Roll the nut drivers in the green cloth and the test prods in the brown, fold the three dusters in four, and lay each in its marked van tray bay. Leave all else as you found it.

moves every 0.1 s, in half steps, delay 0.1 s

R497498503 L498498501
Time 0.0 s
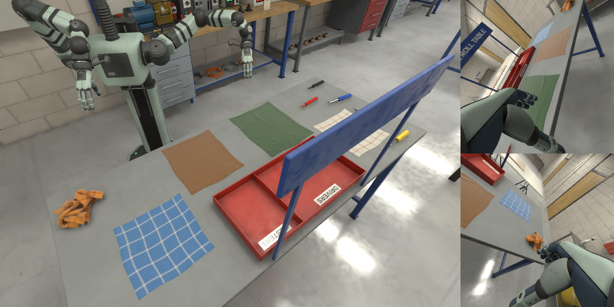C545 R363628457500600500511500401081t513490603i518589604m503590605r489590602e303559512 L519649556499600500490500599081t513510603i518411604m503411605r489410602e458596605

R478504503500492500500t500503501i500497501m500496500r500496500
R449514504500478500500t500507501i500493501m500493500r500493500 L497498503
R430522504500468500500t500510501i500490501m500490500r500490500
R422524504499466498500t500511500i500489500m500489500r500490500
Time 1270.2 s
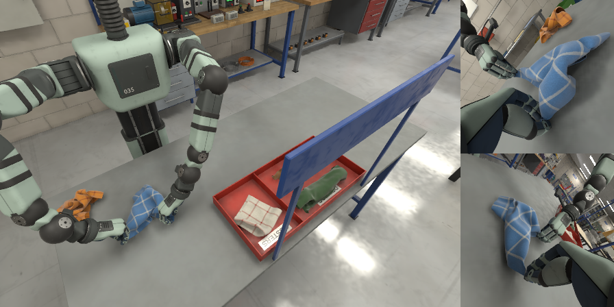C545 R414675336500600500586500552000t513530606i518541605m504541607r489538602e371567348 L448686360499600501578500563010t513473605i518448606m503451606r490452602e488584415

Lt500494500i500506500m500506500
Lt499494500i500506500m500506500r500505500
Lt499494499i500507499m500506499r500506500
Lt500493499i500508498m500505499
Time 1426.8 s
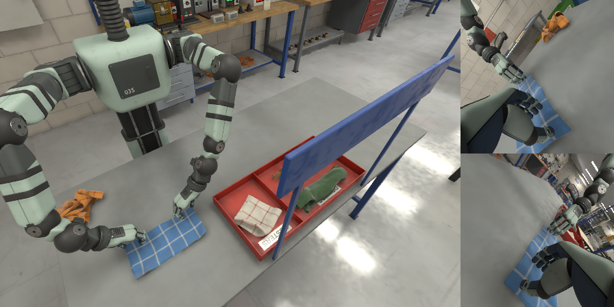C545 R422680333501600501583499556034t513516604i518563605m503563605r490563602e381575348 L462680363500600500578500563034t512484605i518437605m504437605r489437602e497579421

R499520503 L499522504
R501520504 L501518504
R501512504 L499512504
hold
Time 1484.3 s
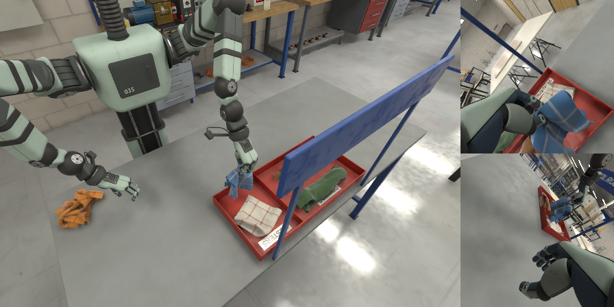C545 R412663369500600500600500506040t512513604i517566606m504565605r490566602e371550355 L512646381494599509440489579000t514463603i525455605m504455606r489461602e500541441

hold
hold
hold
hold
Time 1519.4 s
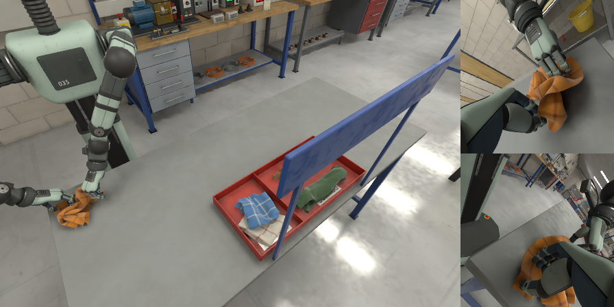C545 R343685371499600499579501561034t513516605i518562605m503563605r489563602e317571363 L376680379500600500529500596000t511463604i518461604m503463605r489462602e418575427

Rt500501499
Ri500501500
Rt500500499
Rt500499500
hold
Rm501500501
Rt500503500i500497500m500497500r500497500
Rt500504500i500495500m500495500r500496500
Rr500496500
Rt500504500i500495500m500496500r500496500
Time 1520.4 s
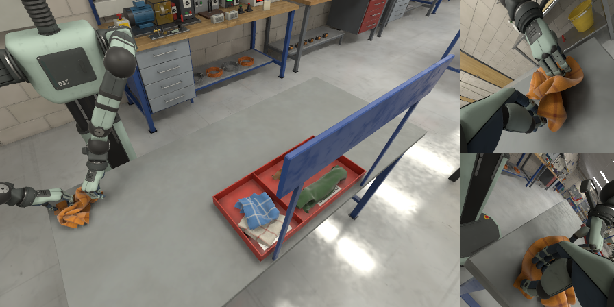C545 R343685371500600500579500561030t513517604i518561605m503560605r489561602e317571363 L376680379500600500529500596000t511463604i518461604m503463605r489462602e418575427

R498504501i500496500m500496500r500496500
R498506501t500503500i500496500m500496500r500496500
Rt500504500i500496500m500496500r500496500
R498504501i500496500m500496500r500496500
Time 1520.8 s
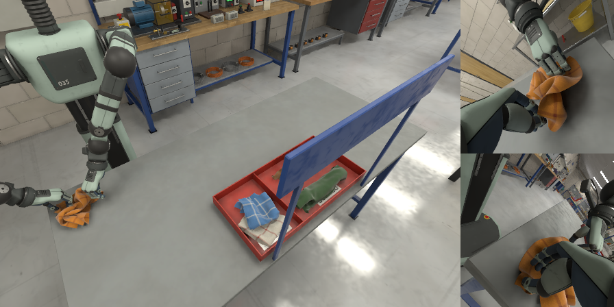C545 R343685371500600500579500561021t513521604i518555605m503555605r489556602e317571363 L376680379500600500529500596000t511463604i518461604m503463605r489462602e417575427

Rt500504500i500496500m500496500r500496500
Rt500504500i500496500m500496500r500496500
Rt500504500i500496500m500496500r500496500
Rt500504500i500496500m500496500r500496500
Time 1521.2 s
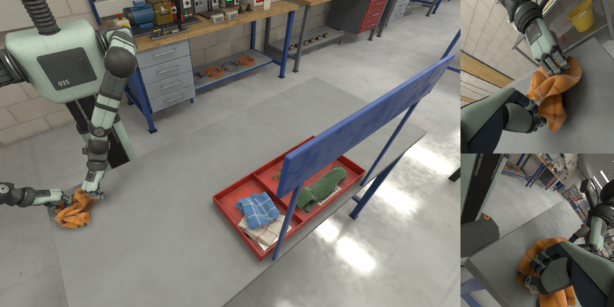C545 R343685371499600500579501561014t513524604i518551605m503551605r489552602e317571363 L376680379500600500529500596000t511463604i518461604m503463605r489462602e417575427

Rt500504500i500496500m500496500r500496500
Rt500505500i500496500m500496500r500496500
Rt500505500i500495500m500495500r500496500
Rt500506500i500495500m500496500r500496500
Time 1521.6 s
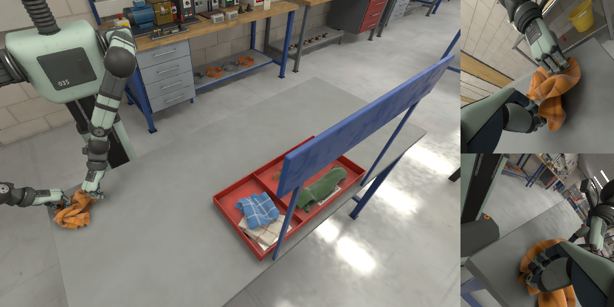C545 R343685370499600500579501561007t513527605i518547605m503546605r489547602e317571363 L376680379500600500529500596000t511463604i518461604m503463605r489462602e417575427

R499506503t500506500i500495500m500495501r500495500
Rt500502500i500494499m500495500r500495500
R499506503t500505499i500496499m500498500r500495500
R499504503t501517495i499491497m501496498r500496500
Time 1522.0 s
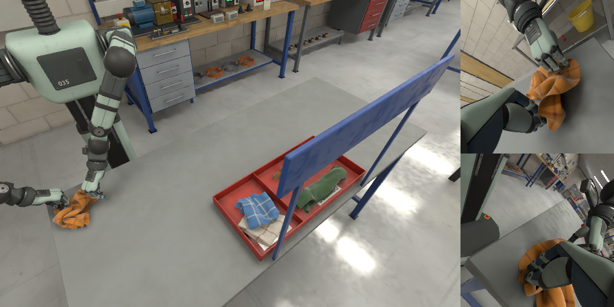C545 R343685371499600499579501561001t513528606i518543606m503542606r489542602e317571363 L376680379500600500529500596000t511463604i518461604m503463605r489462602e417575427

Rt502527489i498486494m501493496
Rt504534484i498482491m501491495
hold
R499504503m501491495
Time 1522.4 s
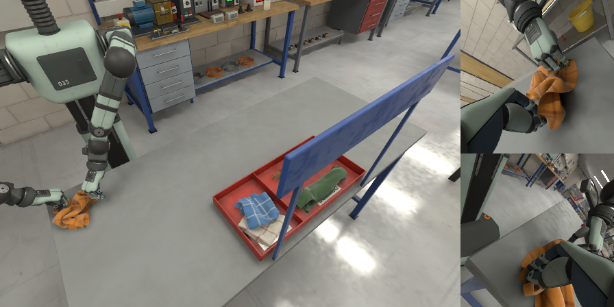C545 R343685370499600499579501561000t512532605i518543606m504541606r489538602e317571363 L376680378500600500529500596000t511463604i518461604m503463605r489462602e417575427

Rt504530485
Ri498481491
hold
hold
hold
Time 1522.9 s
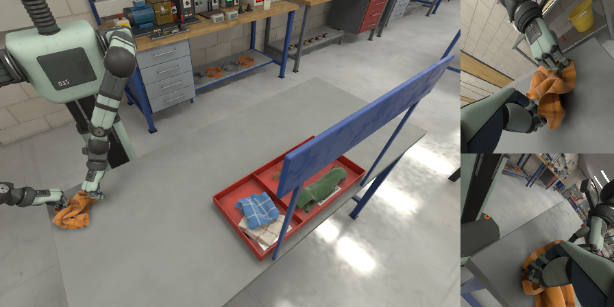C545 R343685371499600500579501561000t511533605i518543606m502540605r489538602e317571363 L376680379500600500529500596000t511463604i518461604m503463605r489462602e418575427

R501506502
hold
R499504503
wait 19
R501494502 L507492508498502501500
R503482501500502500500 L513484513498506501500
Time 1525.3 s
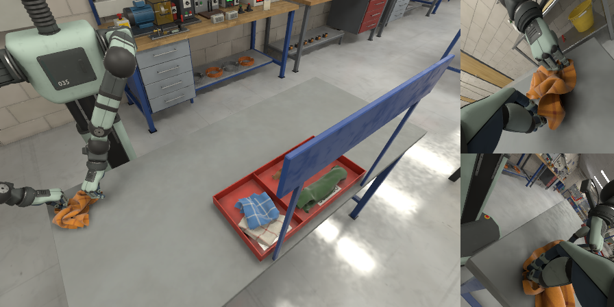C545 R343685371499600499579501561000t511534605i518543606m502541606r489538602e317571363 L376680379500600500529500596000t511463604i518461604m503463605r489462602e418575427

R504476501500504500500 L517480513499508498500
R504474501500504500500 L518482515499508498500
R503474503 L516482516500508500500
R503474503501502497500 L513484515500508500500
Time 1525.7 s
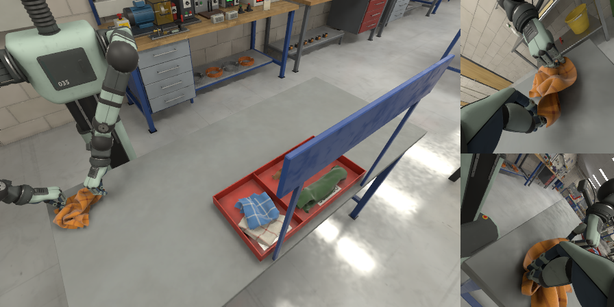C545 R344680370499600500580501559000t511534604i518543606m502541606r489538602e317565364 L380676381500600500534500594000t511463604i518461604m503463605r489462602e421570429

R503484501 L509488510
L503496503500502500500
hold
hold
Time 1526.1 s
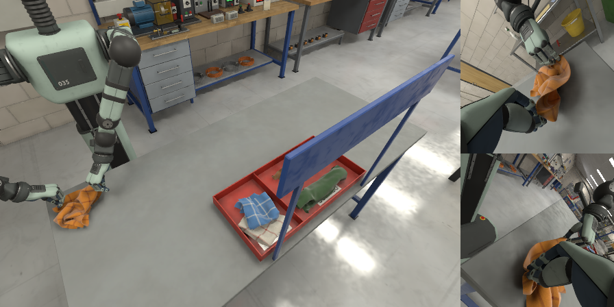C545 R344678370500600500581500559000t511534604i518543606m502541606r489538602e316564364 L381675382500600500537500593000t511463604i518461604m503463605r489462602e423568430

hold
hold
R506486504500502500500 L507488508500504500500
R511476503500504500500 L515478514500508500500
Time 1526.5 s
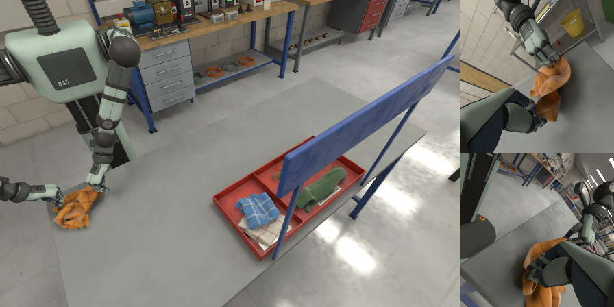C545 R344677370500600501581499558000t511534604i518543606m502541606r489538602e316563364 L382674383500600500539500592000t511463604i518461604m503463605r489462602e423567430

R514472504498504501500 L518474515498508501500
R513472506498504501500 L518474515500508500500
R512470505500504500500 L518474515500508500500
R511472503500504500500 L515474514500508500500
